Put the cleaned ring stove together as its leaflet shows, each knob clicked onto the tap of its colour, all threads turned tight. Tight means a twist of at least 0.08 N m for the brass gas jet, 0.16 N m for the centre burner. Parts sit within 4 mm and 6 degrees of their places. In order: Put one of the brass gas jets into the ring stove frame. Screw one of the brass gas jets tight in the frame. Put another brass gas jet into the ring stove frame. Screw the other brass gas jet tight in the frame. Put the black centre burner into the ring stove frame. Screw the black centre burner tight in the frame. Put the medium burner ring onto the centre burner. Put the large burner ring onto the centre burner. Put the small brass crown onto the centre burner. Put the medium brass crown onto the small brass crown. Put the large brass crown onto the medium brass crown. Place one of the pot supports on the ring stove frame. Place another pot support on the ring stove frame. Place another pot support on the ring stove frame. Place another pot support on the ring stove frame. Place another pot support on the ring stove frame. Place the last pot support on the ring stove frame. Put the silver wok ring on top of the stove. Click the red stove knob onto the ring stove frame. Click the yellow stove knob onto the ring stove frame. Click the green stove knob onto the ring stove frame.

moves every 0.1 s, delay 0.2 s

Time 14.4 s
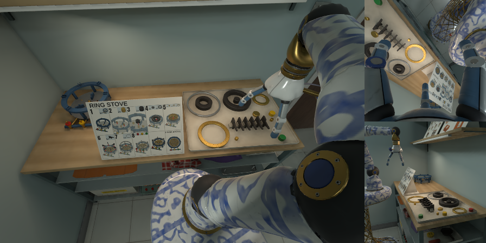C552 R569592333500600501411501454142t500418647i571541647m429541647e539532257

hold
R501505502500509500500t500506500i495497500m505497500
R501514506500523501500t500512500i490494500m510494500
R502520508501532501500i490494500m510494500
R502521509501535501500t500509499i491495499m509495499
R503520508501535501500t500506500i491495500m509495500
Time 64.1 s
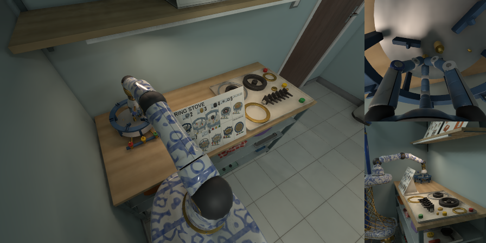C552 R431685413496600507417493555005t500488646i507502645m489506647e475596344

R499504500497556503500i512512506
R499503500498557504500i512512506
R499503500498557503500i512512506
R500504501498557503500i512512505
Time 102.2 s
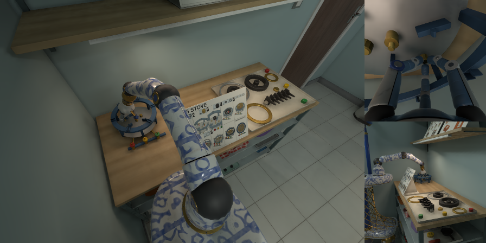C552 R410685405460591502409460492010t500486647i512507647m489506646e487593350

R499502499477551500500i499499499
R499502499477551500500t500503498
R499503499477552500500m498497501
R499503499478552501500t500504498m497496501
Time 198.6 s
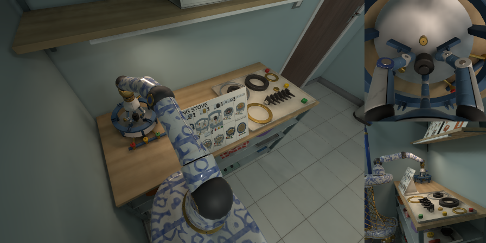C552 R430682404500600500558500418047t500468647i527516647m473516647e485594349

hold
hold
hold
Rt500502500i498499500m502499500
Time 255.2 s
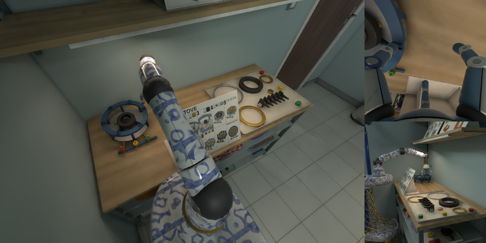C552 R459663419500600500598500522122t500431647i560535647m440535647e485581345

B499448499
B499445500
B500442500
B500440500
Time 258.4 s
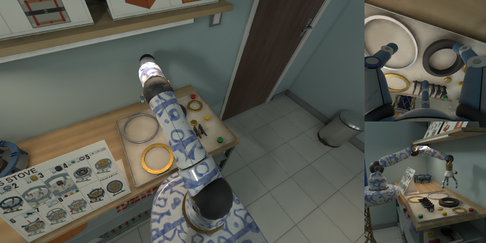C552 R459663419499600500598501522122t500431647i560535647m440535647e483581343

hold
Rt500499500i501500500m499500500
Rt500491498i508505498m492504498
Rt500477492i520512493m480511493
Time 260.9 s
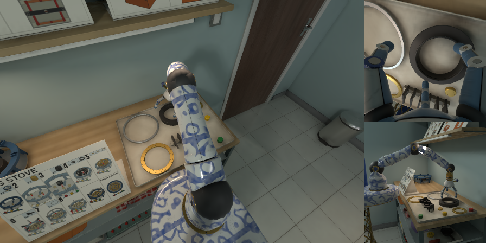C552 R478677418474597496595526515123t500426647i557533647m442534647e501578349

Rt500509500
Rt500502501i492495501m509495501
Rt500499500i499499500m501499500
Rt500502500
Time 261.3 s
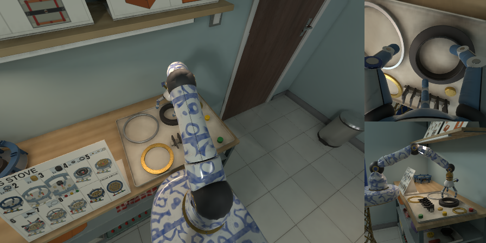C552 R478677418474597496595526515109t500437647i554531647m447531647e501578349

Rt500511500i489494500m510494500
Rt500501499i502501499m498501499
Rt500500499
hold
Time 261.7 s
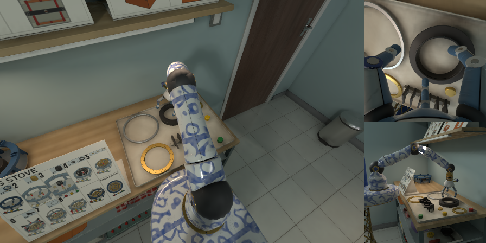C552 R478677418474597496595526515096t500442647i547527647m453527647e501578349

Ri503502500m497502500
R500502500
R501507500
R501512501
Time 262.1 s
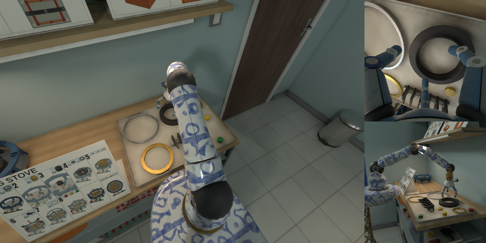C552 R478677418474597496595526515106t500439646i553530646m448530646e501578350

R501516501
R501517501
R501513500
R500509500
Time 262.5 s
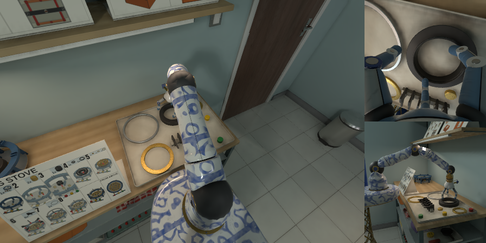C552 R479682418474597496595526515106t500439646i553530647m447530647e501582351

R500504500
hold
R500500500
hold
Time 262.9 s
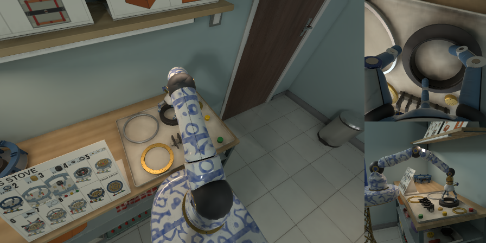C552 R479686419474597496595526515105t500439646i552530647m447530647e501583352

Rt500497500i503501500m497502500
Rt500492500i509505500m493504500
R499500500t500486500i516509499m488507500
R498500500t500483500i523513497m484509500
R498499500t500485499i530516492m476512496
R499499501t500485495i538518483m468515488
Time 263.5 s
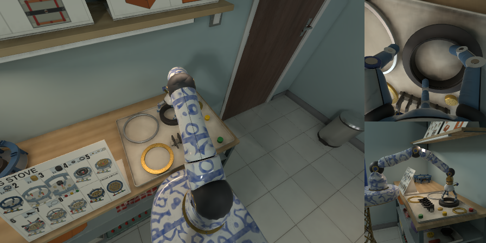C552 R478686419474597496595526515117t500429647i554534649m445534648e501583352

R499499501t500485492i545521472m460518477
R500498501t500481488i553524461m451522467
R500497501t500483487i560525448m442524454
R501495501t500485488i562521442m437523445
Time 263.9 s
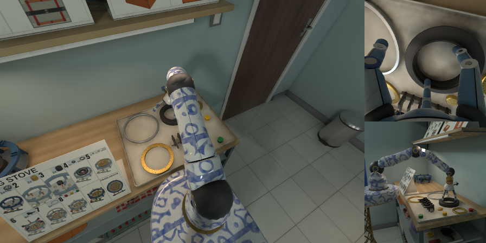C552 R477685418474597496595526515138t500409641i556544650m445543649e500583352

R500494500i563516441m435518441
R499494500501500499500
R498494500i563510443m434511443
R498494500i563509443m433509443
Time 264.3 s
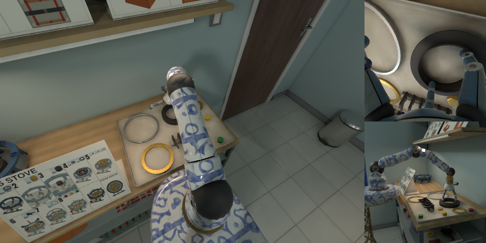C552 R477685418473596495595527515142t500392628i558557646m446556646e500583351

R498494500i564507443m433507443
R498494499i565507443
R498494499i565506442m432506442
R498494499i566505442m432505442
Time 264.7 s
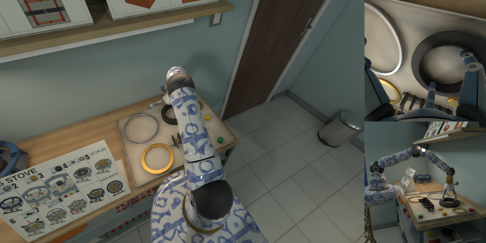C552 R476684418473596495595528515142t500391627i557557646m446557646e500583351

R498494499m431504442
R498495499i567504442
R498495499i567503442m430502442
R498496499i567503441
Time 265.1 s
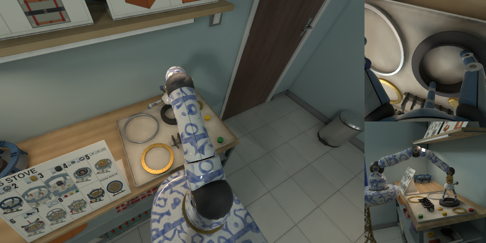C552 R474684418473596495595528515142t500391627i557557646m445557646e500582351

R498496499
hold
Ri567503441
R501496499m430502441
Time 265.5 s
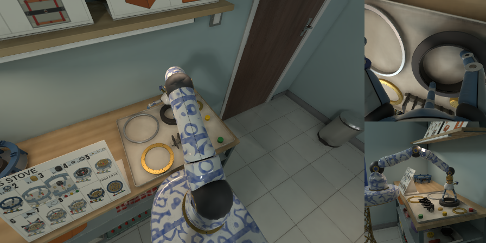C552 R473684418473596495595528515142t500391627i557557646m445557646e499583351

hold
Ri567503441
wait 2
Ri567503441
hold
R500496499
R500498500i567503441m430502441
hold
R501494500
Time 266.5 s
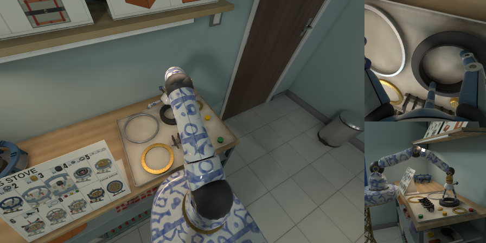C552 R473685418473596495595528515142t500391627i557557646m445557646e499583351

R501490499i567503441
R500486499
R500485499
R501485500i567503441
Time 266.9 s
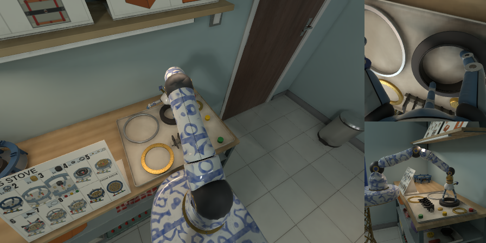C552 R473684418473596495595528515142t500391627i557557646m445557646e499582350

R501486500
Ri567503441
Rm430502441
hold
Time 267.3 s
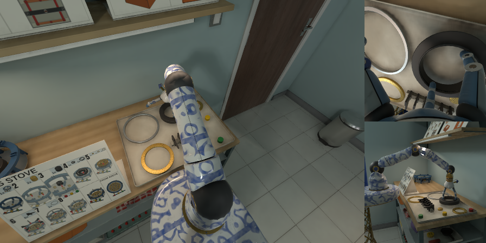C552 R473679418473596496595528515142t500391627i557557646m445557646e499580350

R501495499i567503441
hold
Ri567503441
hold
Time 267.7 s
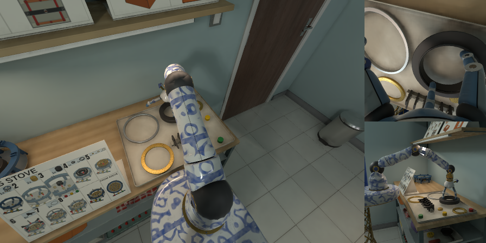C552 R473679418473596495595528515142t500391627i557557646m445557646e499580350

Ri567503441
hold
hold
Ri567503441m430502441
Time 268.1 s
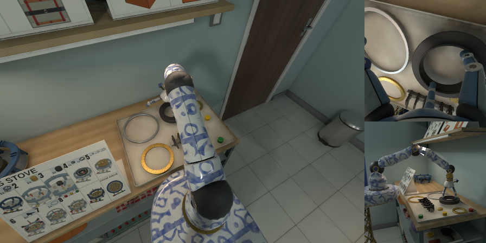C552 R473679418473596495595528515142t500391627i557557646m445557646e499580350

hold
Ri567503441
hold
Ri567503441
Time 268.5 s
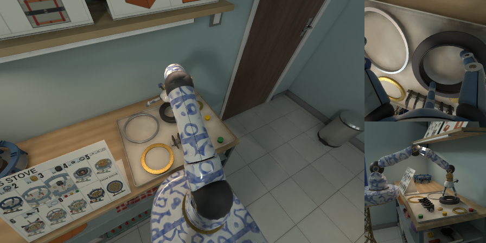C552 R473679418473596495595528515142t500391627i557557646m445557646e499580350

hold
Ri567503441
hold
Ri567503441
Rm430502441
Ri567503441
hold
R497493498500499497500i567503441
R493491496500497497500
R488490493501494497500
R486489492501492497500i567503441
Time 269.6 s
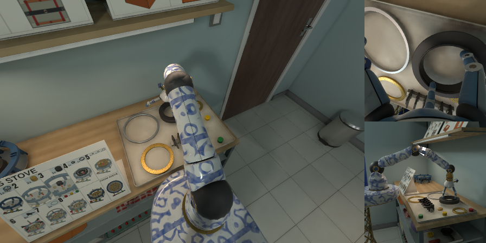C552 R471679417473596495595527517142t500391627i557557646m445557646e498580349

R482487490501491497500
R479485490501490497500i567503441
R476484487501488497500m430502441
R473482487500487497500i567503441
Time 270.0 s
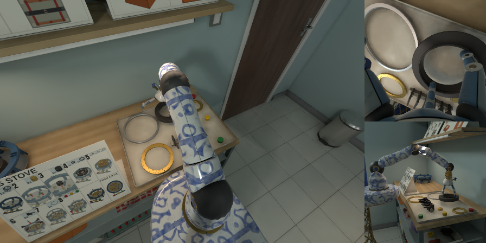C552 R464675413475597492592526529142t500391627i557557646m445557646e495578347

R470481485500486497500
R467480484500484498500i567503441
R465480482501483498500
R465480483501483498500i567503441
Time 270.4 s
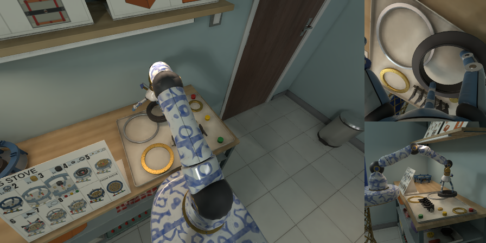C552 R452670407478597487585526547142t500391627i557557646m445557646e489577344

R465479483500484499500
R466480484500484499500
R469481485500485499500i567503441m431502441
R471482486500486499500
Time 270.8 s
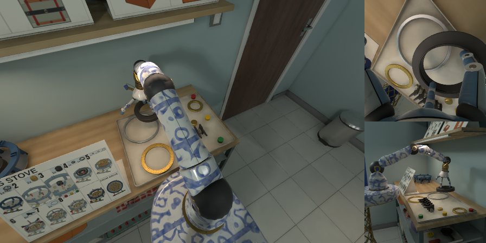C552 R437663400482597481571526565142t500391627i557557646m445557646e483578342

R475484487500488499500
R478485489501490500500i567503441
R481487491501491500500
R484488493501492500500i567503441
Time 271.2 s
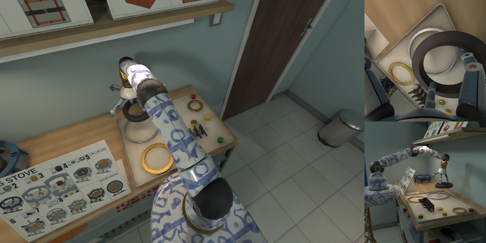C552 R426658395485596477558528577142t500391627i557557646m445557646e478583341

R488490494501494499500m430502441
R491491495501496499500
R495493497i567503441
R498495499502499500500
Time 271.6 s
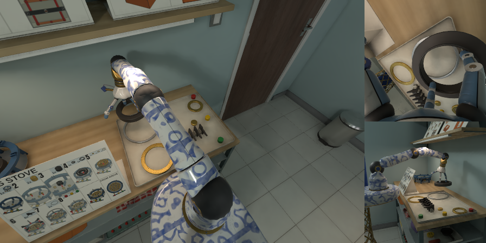C552 R421655392486596475550529581142t500391627i557557646m445557646e475587341

hold
Ri567503441
hold
hold
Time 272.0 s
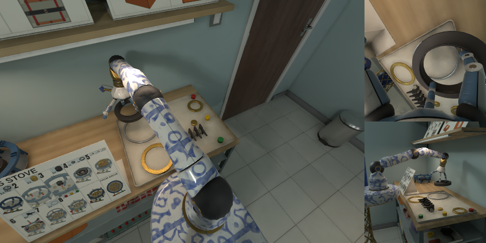C552 R420655392486596474549529582142t500391627i557557646m445557646e475587341

Ri567503441
Rm430502441
B500503500
B500507500
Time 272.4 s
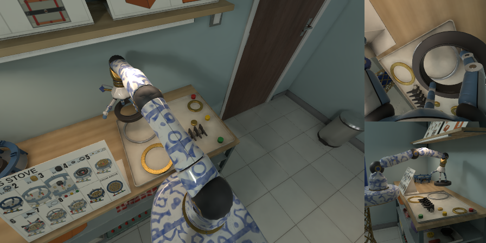C552 R420655392486596474549529582142t500391627i557557646m445557646e475587341

B500512500
Ri567503442 B500516500
Ri567503442 B500520500
Ri567503441 B500524500
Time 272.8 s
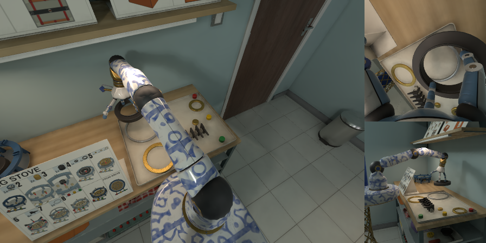C552 R420655391486596474549530582142t500391627i557557646m445557646e475587341

B500528500
B500531500
B500535500
Rm431502442 B500538500
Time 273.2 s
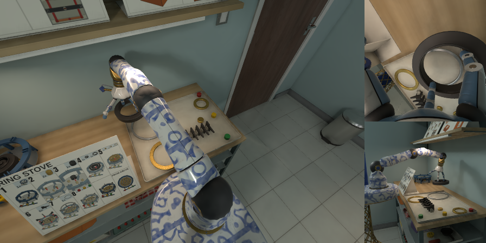C552 R420655391486596474549530582142t500391627i557557646m445557646e475587341

Ri567503442 B500542500
B500545500
Ri567503441m430502441 B500548500
B500550500
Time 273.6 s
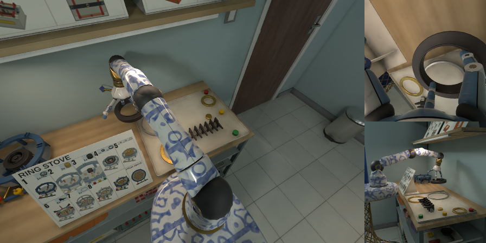C552 R420655391486596474549530582142t500391627i557557646m445557646e475587340

Ri567503441 B500553500
B500555500
B500556500
Ri567503441 B500558500
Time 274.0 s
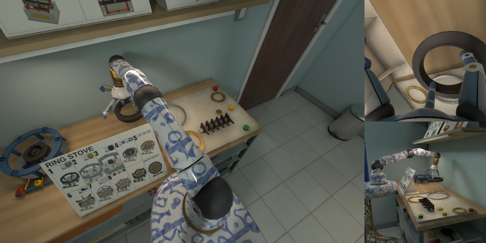C552 R420655392486596474549529582142t500391627i557557646m445557646e475587341

B500559500
B500561500
B500560500
Ri567503441m430502441 B500561500
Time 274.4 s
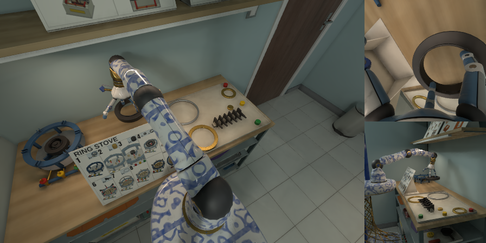C552 R420655392486596474549529582142t500391627i557557646m445557646e475587341

B500561501
B500561500
B500560500
Ri567503441 B501559500
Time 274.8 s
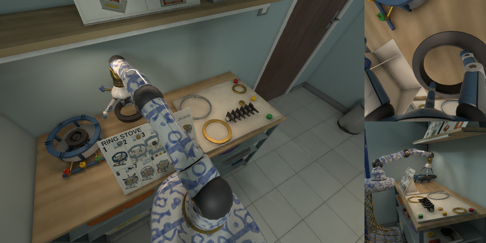C552 R420655392486596474549529582142t500391627i557557646m445557646e475587341

B501558500
B500556500
Ri567503441 B500555500
B500553500
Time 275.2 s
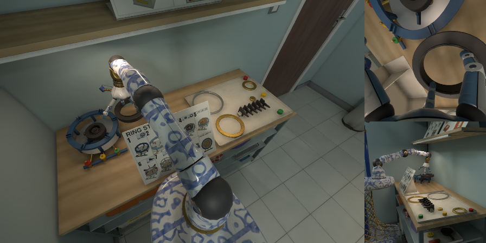C552 R420655391486596474549529582142t500391627i557557646m445557646e475587340

Ri567503441m431502441 B500551500
B500548500
R501494500 B500545501
Ri567503441 B500543500
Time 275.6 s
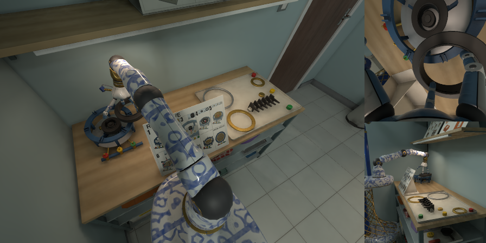C552 R420655392486596474549529582142t500391627i557557646m445557646e475587341

B500539500
B500536500
Ri567503441m430502441 B500532500
B500529500
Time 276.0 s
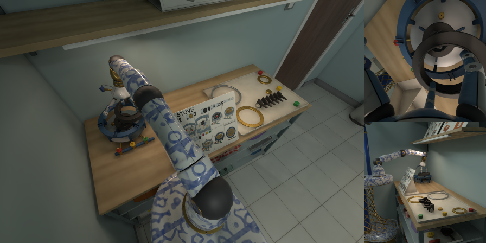C552 R420655392486596474549529582142t500391627i557557646m445557646e475587341

B500524500
Ri567503441 B500520500
B500517500
Ri567503441 B500513500
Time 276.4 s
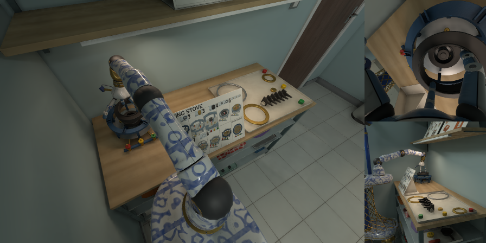C552 R420655392486596474549529582142t500391627i557557646m445557646e475587341

B500508500
hold
Ri567503441
Rm430502441
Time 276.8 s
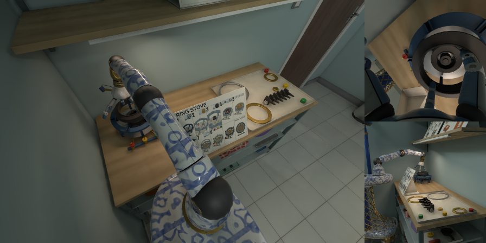C552 R420655392486596474549529582142t500391627i557557646m445557646e475587341

hold
hold
Ri567503441
hold
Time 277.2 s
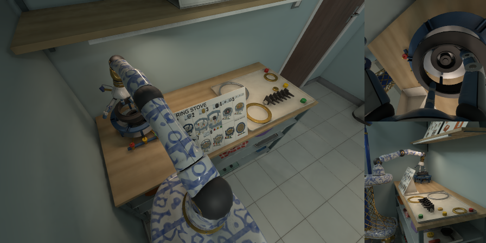C552 R420655392486596474549529582142t500391627i557557646m445557646e475587341

hold
R501499499500500500500
R501498499i567503441
R501493501502500499500
